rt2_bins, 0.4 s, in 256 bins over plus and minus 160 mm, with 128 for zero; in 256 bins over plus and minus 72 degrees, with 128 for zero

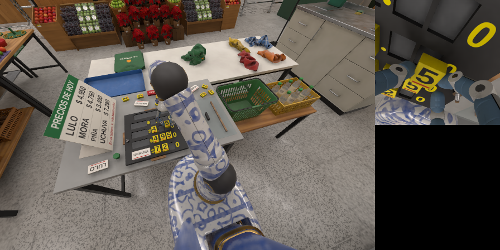R 444 104 50, -42 0 -91, -7 -100 3, 28, tips 0 -37 146, 6 5 146, -19 11 147. Base. Camera 7 130 670, 52 -17 -84, -30 -95 0

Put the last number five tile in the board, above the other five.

0 126 132 127 128 126 129 231 128 128 128 128 128 128 128 128 128 128 128 128
